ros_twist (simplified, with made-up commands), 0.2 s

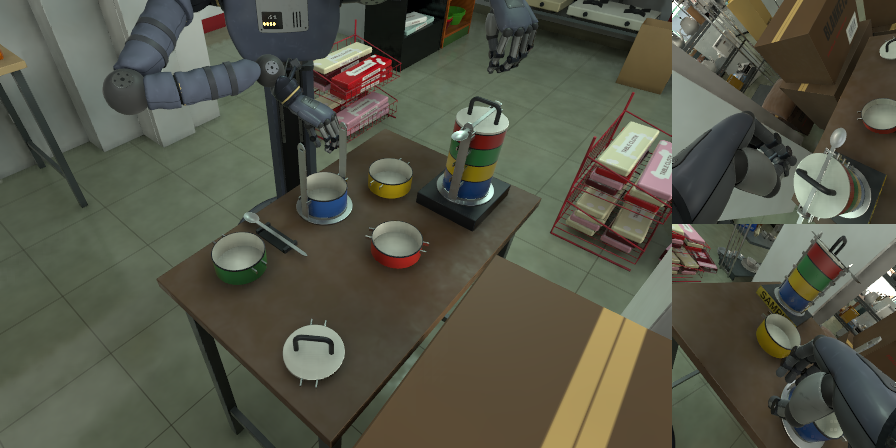R 308 84 98, 6 13 -99, 43 89 14, 26, tips 15 26 124, 21 67 125, 4 67 125, -13 68 121, -27 70 109. L 459 410 353, 0 0 -100, -99 -15 0, 0, tips 12 -45 119, 22 -47 124, 4 -50 124, -12 -51 122, -27 -53 109. Camera 1277 11 734, -72 8 -69, 10 99 0

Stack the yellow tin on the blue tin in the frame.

right_twist: {linear: {x: -0.017, y: 0.203, z: -0.021}, angular: {x: 0.02, y: -0.01, z: 0.15}}
right_gripper: {position: 0.026}
right_thumb: {thumb_x: 0.000, thumb_y: 0.000, thumb_z: 0.000}
right_index: {index_x: 0.000, index_y: 0.000, index_z: 0.000}
right_middle: {middle_x: 0.000, middle_y: 0.000, middle_z: 0.000}
right_ring: {ring_x: 0.000, ring_y: 0.000, ring_z: 0.000}
right_little: {little_x: 0.000, little_y: 0.000, little_z: 0.000}
left_twist: {linear: {x: 0.000, y: 0.000, z: 0.000}, angular: {x: 0.00, y: 0.00, z: 0.00}}
left_gripper: {position: 0.000}
left_thumb: {thumb_x: -0.010, thumb_y: 0.078, thumb_z: 0.030}
left_index: {index_x: 0.009, index_y: -0.049, index_z: 0.021}
left_middle: {middle_x: -0.004, middle_y: -0.023, middle_z: 0.014}
left_ring: {ring_x: 0.000, ring_y: 0.000, ring_z: 0.000}
left_little: {little_x: 0.000, little_y: 0.000, little_z: 0.000}
